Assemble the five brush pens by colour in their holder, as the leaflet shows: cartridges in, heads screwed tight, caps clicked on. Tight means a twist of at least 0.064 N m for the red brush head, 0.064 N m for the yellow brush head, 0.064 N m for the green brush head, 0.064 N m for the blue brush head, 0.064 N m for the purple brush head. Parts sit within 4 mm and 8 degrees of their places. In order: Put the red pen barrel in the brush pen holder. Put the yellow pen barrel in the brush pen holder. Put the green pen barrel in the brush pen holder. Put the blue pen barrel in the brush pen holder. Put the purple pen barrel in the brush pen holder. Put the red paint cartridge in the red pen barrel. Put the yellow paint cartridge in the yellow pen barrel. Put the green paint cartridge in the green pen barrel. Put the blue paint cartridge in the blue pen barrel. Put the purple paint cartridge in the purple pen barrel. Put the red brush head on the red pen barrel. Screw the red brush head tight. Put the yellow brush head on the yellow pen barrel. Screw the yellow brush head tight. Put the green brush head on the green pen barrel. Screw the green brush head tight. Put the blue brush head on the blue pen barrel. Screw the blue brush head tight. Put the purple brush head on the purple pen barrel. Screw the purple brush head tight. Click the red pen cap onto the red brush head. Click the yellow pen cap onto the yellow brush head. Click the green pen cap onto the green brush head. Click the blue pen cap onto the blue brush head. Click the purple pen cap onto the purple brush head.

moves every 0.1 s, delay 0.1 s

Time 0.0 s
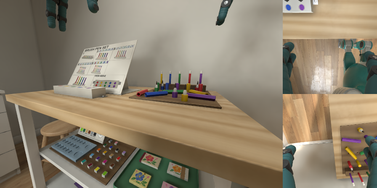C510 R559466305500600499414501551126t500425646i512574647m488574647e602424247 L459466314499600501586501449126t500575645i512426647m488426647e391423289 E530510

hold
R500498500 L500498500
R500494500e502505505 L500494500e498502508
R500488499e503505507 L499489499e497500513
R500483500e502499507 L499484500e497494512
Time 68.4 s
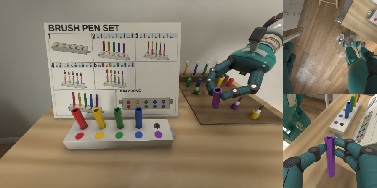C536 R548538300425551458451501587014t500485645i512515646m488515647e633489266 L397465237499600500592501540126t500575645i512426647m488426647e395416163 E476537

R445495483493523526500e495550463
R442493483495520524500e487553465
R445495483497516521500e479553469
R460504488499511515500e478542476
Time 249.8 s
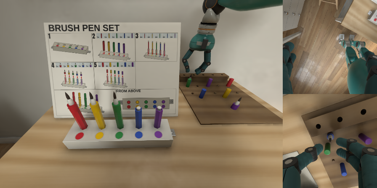C536 R561549360500600500597501477025t500479646i512520647m488520647e603479299 L398465237499600500592501540126t500575645i512426647m488426647e395416163 E476537

R501526500
R500524501e495508501
R500518500
R500511500
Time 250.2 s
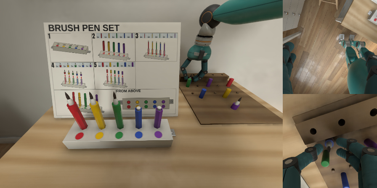C536 R561559360500600500597500477025t500479646i512520647m488520647e602483299 L398465237499600500592501540126t500575645i512426647m488426647e395416163 E476537

hold
R500502500
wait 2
Rt500507499i500495500m500494499
R499500500
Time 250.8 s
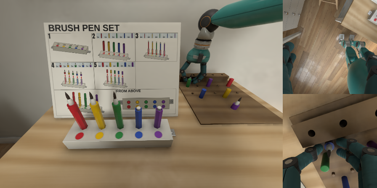C536 R561561360500600500597501477025t500479646i512520647m488520647e601484299 L398465237499600500592501540126t500575645i512426647m488426647e395416163 E476537

Ri500495500m500494500
Rt500505500i500495500m500495500
Rt500499500i500499500m500495500
Rt500499500m500495500
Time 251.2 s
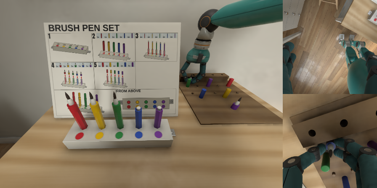C536 R561561360500600500597501477014t500484645i512516647m488514647e601484299 L398465237499600500592501540126t500575645i512426647m488426647e395416163 E476537

Ri500500499m500495500
Rm500495500
Rt500501500i500499500m500497500
Rt500507498i500494499m500496498
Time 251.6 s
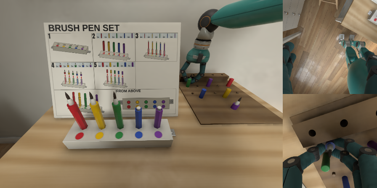C536 R561561360500600500597501477012t500483646i512516647m488509647e601484299 L398465237499600500592501540126t500575645i512426647m488426647e395416163 E476537

Rt500510496i500492497m500494496
R500499500m500495497
R500492500i500492496
R500483499t500509496i500489496m500497499
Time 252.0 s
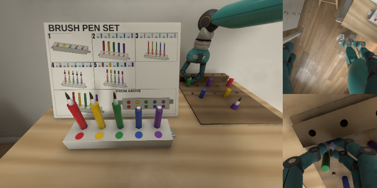C536 R561561360500600500597500477007t500486645i512515647m488505645e601484299 L398465237499600500592501540126t500575645i512426647m488426647e395416163 E476537

R499470495
R498461487
R496458472499499500500
R493461457499496499500t500509496i500488496
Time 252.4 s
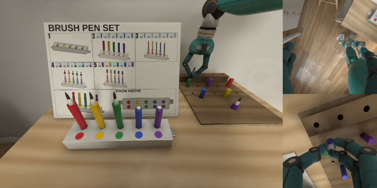C536 R561550357500600501597501477006t500487644i512515646m488504645e605479298 L398465237499600500592501540126t500575645i512426647m488426647e395416163 E476537

R491468448500487499500t500511496i500487495m500496499
R491474447500477500500t500512495i500485494m500495498
R492483455499470500500t500513494
R493491465499466499500t500513494i500484494m500495498e509487492
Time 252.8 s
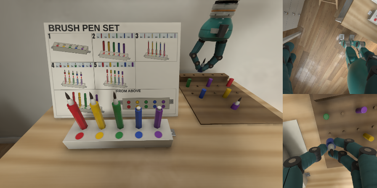C536 R557535337500600501600500495005t500487644i512515646m488503645e616469291 L398465237499600500592501540126t500575645i512426647m488426647e395416163 E476537

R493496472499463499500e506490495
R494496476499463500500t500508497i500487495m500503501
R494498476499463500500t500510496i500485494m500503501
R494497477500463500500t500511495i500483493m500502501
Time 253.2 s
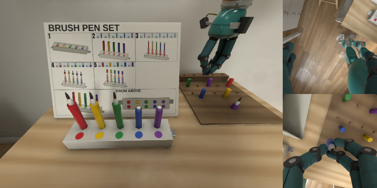C536 R554532324501600501589499546004t500488644i512516647m488501644e619464288 L397465237499600500592501540126t500575645i512426647m488426647e395416163 E476537

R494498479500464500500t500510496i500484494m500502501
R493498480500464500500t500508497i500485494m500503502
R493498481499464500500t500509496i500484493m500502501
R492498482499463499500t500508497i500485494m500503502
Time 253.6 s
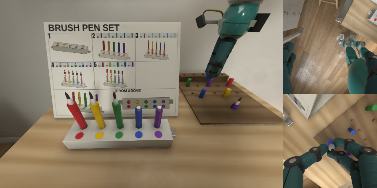C536 R551531315500600502551499586004t500488644i512516647m488502644e621463287 L398465237499600500592501540126t500575645i512426647m488426647e395416163 E476537

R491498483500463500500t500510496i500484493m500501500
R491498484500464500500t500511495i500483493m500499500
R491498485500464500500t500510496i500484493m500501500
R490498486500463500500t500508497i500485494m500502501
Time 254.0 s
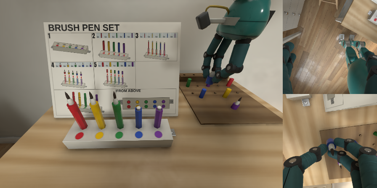C536 R548530307500600501500499600004t500488644i512515647m488502645e620463288 L398465237499600500592501540126t500575645i512426647m488426647e395416163 E476537

R490498487500463500500
R489499488500463500500e493501506
R489499489500464500500t500511495i500483493m500500501
R488499490500464500500t500508497i500485494m500502501
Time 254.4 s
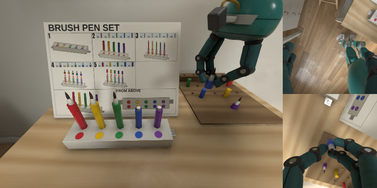C536 R543529302499600501447499585005t500487645i512515647m488503645e618464290 L398465237499600500592501540126t500575645i512426647m488426647e395415163 E476537

R487499492500464500500
R487499493500464500500
R487499494500463500500
R486500495500463500500
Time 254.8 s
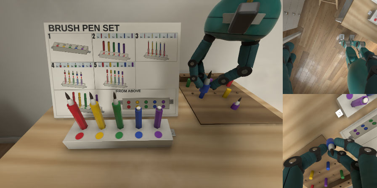C536 R538529298499600500411499546005t500487645i512515647m488503645e613467293 L398465237499600500592501540126t500575645i512426647m488426647e395415163 E476537

R486500496500464500500t500510496i500484493
R486500497500464500500t500511495i500482492m500501500
R485500498501464500500t500510496i500483493
R485500498501463500500t500508496i500485493m500503501
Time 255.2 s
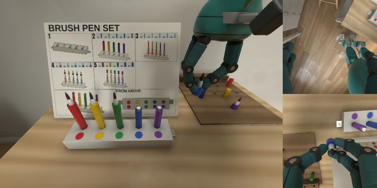C536 R532529296499600499400499493005t500488645i512515647m488503645e608470297 L398465237499600500592501540126t500575645i512426647m488426647e395416163 E476537

R485499497500463500500t500508497
R485499497500463500500t500509496i500484493
R485500498500464500500t500510496i500483493m500501501
R485500498500463500500t500512495i500481492m500500501
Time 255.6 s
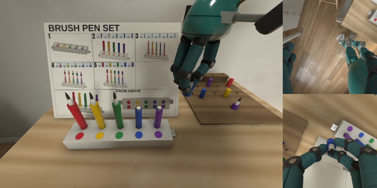C536 R526529295499600499415498447005t500488644i512515646m488503645e601473301 L398465237499600500592501540126t500575645i512426647m488426647e395416163 E476537

R485500497500464500500m500499500
R485500497501464500500
R485500498501463500500t500510496i500482493m500502501
R485499498500463500500t500508497i500484493m500504501
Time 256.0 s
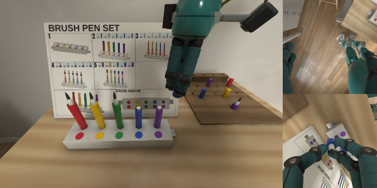C536 R519529294500600499461499408004t500488644i512515646m488502645e593474305 L398465237499600500592501540126t500575645i512426647m488426647e395416163 E476537

R485500497500464500500m500503501e483498506
R485500498500464500500t500510495i500482492m500502500
R485499498500463500500t500509496i500484493m500502501
R485500497500463500500
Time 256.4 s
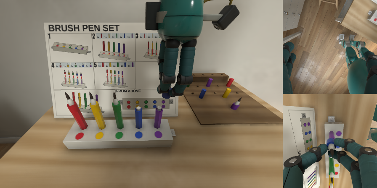C536 R513528293500600499515499401005t500488645i512515646m488503645e586474307 L398465237499600500592501540126t500575645i512426647m488426647e395415163 E476537

R485500497501464500500t500510496i500482493
R485499498501463501500t500512495i500481492m500500501
R485500498500463500500m500499500
R485500498500464500500i500480491
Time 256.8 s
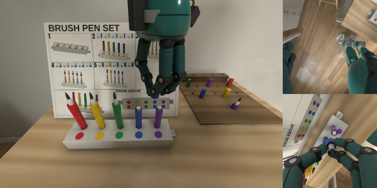C536 R506528292501600499564499423005t500488644i512515646m488503645e578475309 L397465237499600500592501540126t500575645i512426647m488426647e395416163 E476537

R485500497500464500500
R486502497500465500500
R490510498501474500500
R494516499501485501500m500501500
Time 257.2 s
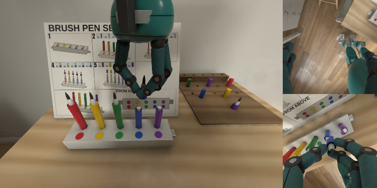C536 R500529291502600499594498467004t500488644i512515646m488502645e571475310 L398465237499600500592501540126t500575645i512426647m488426647e395415163 E476537

R497512500500493501500t500510496i500482492m500503501
Rt500508497i500484493
hold
Rt500508497
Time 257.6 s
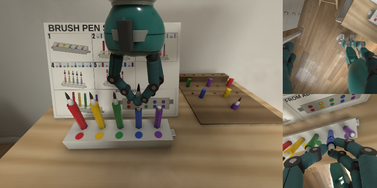C536 R498533291501600500598499481005t500488644i512515646m488503645e570477310 L398465237499600500592501540126t500575645i512426647m488426647e395416163 E476537

R500501500500500499500
R500504499501500497500
R499507497502500496500
R499508498
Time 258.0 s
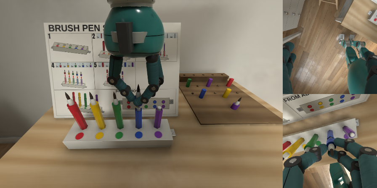C536 R498534291502600500598498481005t500487645i512515646m488503645e568477310 L398465237499600500592501540126t500575645i512426647m488426647e395416163 E476537

R500509499501503499500
R500506501501517499500
R499502502501533500500
R499501502500545500500t500510496
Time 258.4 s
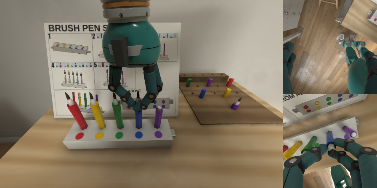C536 R498537291506600502596495471005t500487645i512515646m488503645e566479310 L398465237499600500592501540126t500575645i512426647m488426647e395416163 E476537

R499501502500551500500t500511495i500482493m500501501
R500501502500554500500t500513494i500481492m500499500
R500501503501555500500
R501501503501554499500m500501500
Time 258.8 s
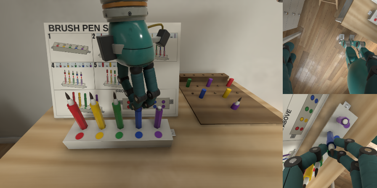C536 R497537291506600499553496415004t500488644i512515646m488503645e567482309 L398465237499600500592501540126t500575645i512426647m488426647e395416163 E476537

R501501502500554499500m500501500
R502501502500555500500
R502501502501554500500
R503501501501554500500
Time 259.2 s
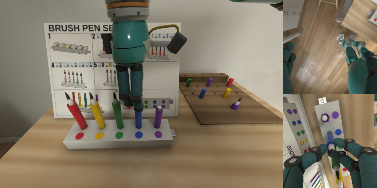C536 R498537292505600496485497401004t500488644i512515646m488503645e569485309 L398465237499600500592501540126t500575645i512426647m488426647e395416163 E476537

R503501501500554500500
R503501501500554500500
R503501500501554499500
R503501499501554499500
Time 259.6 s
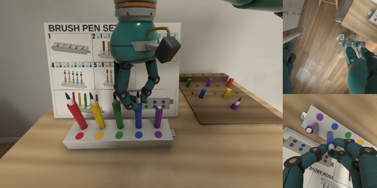C536 R499537293500600495413498450004t500488644i512515646m488503645e572488307 L398465237499600500592501540126t500575645i512426647m488426647e395416163 E476537

R503501499501554500500
R502501499501554500500
R502501498500555500500e504496501
R502501498500554499500i500480491m500501501
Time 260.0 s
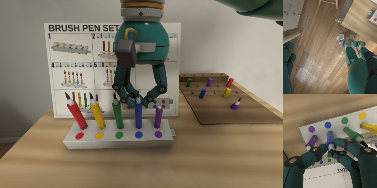C536 R500537292498600497402498518004t500488644i512515646m488503645e574492306 L398465237499600500592501540126t500575645i512426647m488426647e395416163 E476537

R501501498501554499500
R500501497501555500500e498499501
R500501497501555500500e498493502
R500501498500554500500e496496501
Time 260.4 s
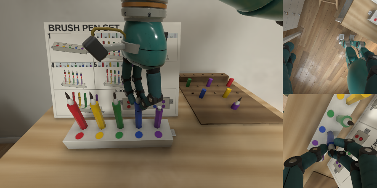C536 R500537291497600501453498588004t500488644i512515646m488503645e574491307 L398465237499600500592501540126t500575645i512426647m488426647e395416163 E476537

R499501498500553500500i500481492e495495502
R498501498500555499500
R498501498501554499500
R498501499501548500500
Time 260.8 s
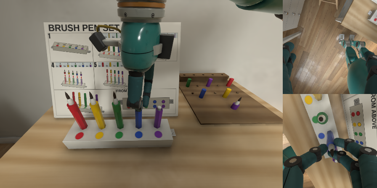C536 R499537290499600503531497595004t500488644i512515646m488503645e571489307 L398465237499600500592501540126t500575645i512426647m488426647e395416163 E476537

R499501499500541500500e494506498
R499501500500525500500
hold
hold
